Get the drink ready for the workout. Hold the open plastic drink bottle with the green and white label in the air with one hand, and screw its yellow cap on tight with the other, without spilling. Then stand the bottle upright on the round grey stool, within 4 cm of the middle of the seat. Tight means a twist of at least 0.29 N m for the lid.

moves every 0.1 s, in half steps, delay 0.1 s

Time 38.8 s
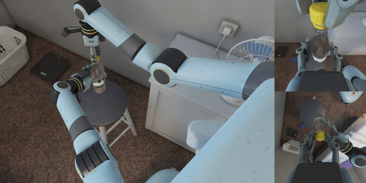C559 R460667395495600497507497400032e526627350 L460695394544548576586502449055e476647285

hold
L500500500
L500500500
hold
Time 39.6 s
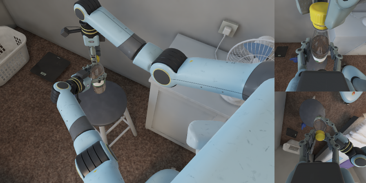C559 R460667395494600497506497400034e526627350 L460695394544548576586502449055e476648285

hold
hold
hold
R500498498
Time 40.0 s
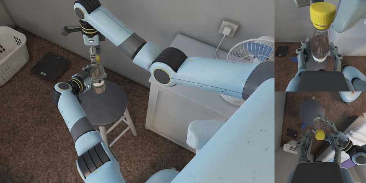C559 R460667395495600496505496400055e526627350 L460696394543547577587503450054e477648285

hold
R500490500502500502500
R502480500504500504500
R502460500505500510500 L500492500
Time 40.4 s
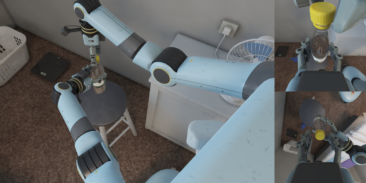C559 R460665395494600497505497400055e526627350 L460695394543547577587503450054e477648285

R502442502509502515500 L500486502
R503428508510504519500 L497470510
R505428516510504521500 L495454518
R511432535508508523500 L492440525
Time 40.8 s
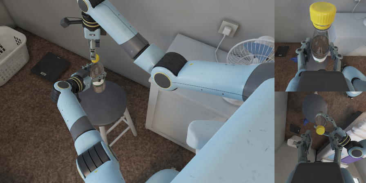C559 R460654396483599503503503400055e528631349 L459692395543547577587503450054e476647286

R517440558506512525500 L492436525502500498500
R526452574504516526500 L494444524
R527462581502516526500 L495458516
R524474568500514522500 L497474508
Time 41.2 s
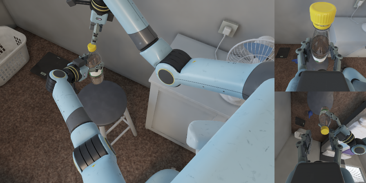C559 R463644406469595508496507400055e532632354 L458682400543547577587502450054e475643289

R516482549499510516500 L500488502
R508490527499506508500
R505494510
hold
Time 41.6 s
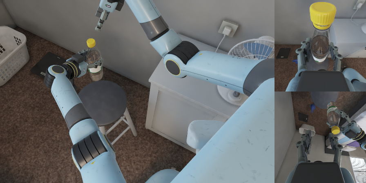C559 R467640417459591510488506401055e538631362 L457679401543547577587502450054e474641290

hold
L500496498
hold
R500502498 L500500498
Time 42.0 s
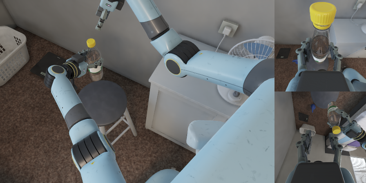C559 R467640417459590511487506401055e538631362 L457679401543546577587502450054e474641290

R500510498e500512500 L500508498e500510500
R500520498e500522500 L500516498e500522500
R500528498e500532500 L500526498e500532500
R500532498e500538500 L500532498e500538500
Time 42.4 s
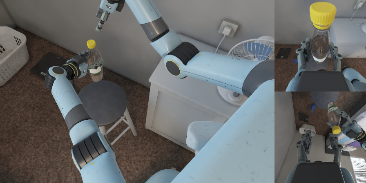C559 R467643417459591511487506401055e538635362 L457682401543547577587502450054e474645290

R502540498e500544500 L500540498e500542500
R502550498e502550500 L500548498e498544500
R502554500e502552498 L500552500e498544502
R500552500e500550500 L500550498e498546500
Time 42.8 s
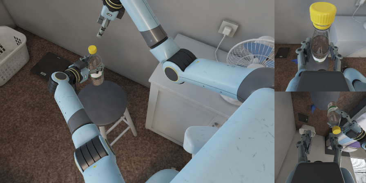C559 R467651417459591511487506401055e538642362 L457690401543546577587502450054e474651290

R500544498e500548500 L500542498e500548500
R500540498e500546500 L502538498e502548500
R502540498e500546500 L502540498e500548500
R502544498e500548500 L502542498e500548500
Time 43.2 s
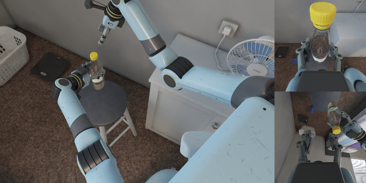C559 R467661417459590511487506401055e538651362 L457700401543547577587502450054e474660290

R502542498e500546500 L500542498e500548500
R500540498e498544502 L500538498e500546500
R500538498e498544502 L500536498e500546500
R500540498e498544502 L500536498e500546500
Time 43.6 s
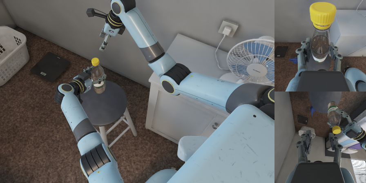C559 R467670417459591511487506401055e538663362 L457710401543547577587502450054e474672290

R502540498e500546502 L500538498e500546500
R502540498e500544502 L502540498e500546500
R502540498e500544502 L502540498e500546500
R500542498e498544502 L502538500e500546500
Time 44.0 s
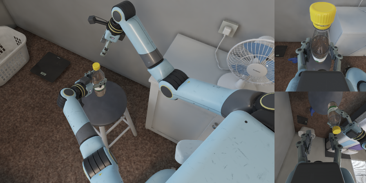C559 R467678417459590511487506401055e538669362 L457717401543547577587502450054e474679290

R500542500e498546502 L500538500e500548500
R500540498e498546502 L500538498e500550500
R502538498e498546502 L500538498500500498500e502550500
R502542498e498548502 L502540498e500550500
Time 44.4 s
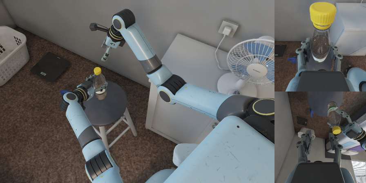C559 R467687417459591511487506401055e537681362 L457727401543547577587502450054e474691290

R500544500e498548502 L502540498e502552500
R500544500e498548502 L500542498e502552500
R500542498e498548502 L500542498e502552500
R502540498e498548502 L500540498e502552500
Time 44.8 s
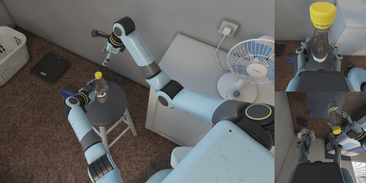C559 R467695417459591511487506401055e537688362 L457735401543546577587501450054e475698290

R500542498e498548502 L500540500e502552500
R500542500e498548504 L500540500e502552500
R500544498e498550502 L500542498e502554500
R502540498e498548504 L500540498e504554500
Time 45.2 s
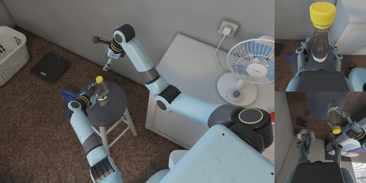C559 R467704417459591511487506401055e536698363 L457744401543546577587501450054e475708290

R502542498e498550504 L502540498e504554500
R502542498e498550504 L502538500e504554500
R500542498e496550504 L500538500e502554500
R500536498e496548506 L500534498e504554500
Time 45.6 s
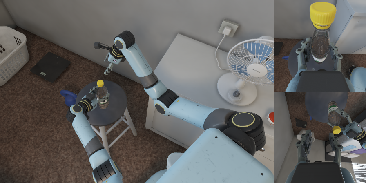C559 R467713417459591511487506401055e536708363 L457752401543546577587501450054e475719290

R500528498e493544507 L500528498e504554500
R502520498e496532506 L500520498e504540500
R502512498e498520504 L500510500e502522502
R500502500
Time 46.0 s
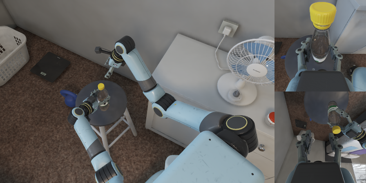C559 R467720417459591511487506401055e535717364 L457759401543546577587501450054e476730290

hold
L500498498
hold
hold
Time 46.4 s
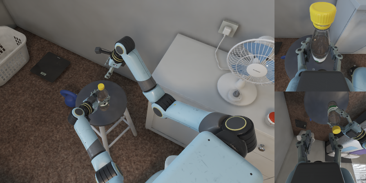C559 R467720417459590511487506401055e535717365 L457759401543546577587501450054e476730290

hold
L495498508502494500500
L488498521502488498500
L479500538502480496500
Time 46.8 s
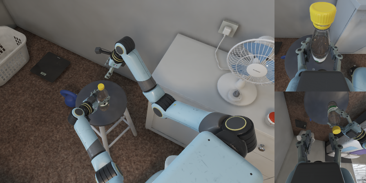C559 R467720417459591511487506401055e535717365 L457759402541546579588502453054e476730291

L472502548504474496500
L472510546504474496500
L477514536502478498500
L486514521502486498500
